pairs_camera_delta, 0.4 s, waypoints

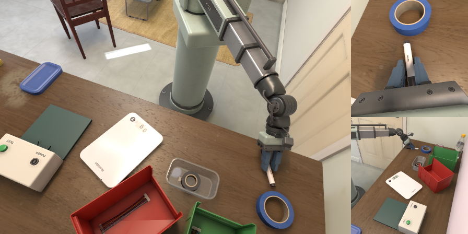R 328 173 698, -4 95 30, -100 -1 -9, 25. Camera 675, 8 -53 -84

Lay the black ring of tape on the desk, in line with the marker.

position x=+1 y=-6 z=-9 rotation rx=+0.1 ry=+0.1 rz=+0.0 grip=+6
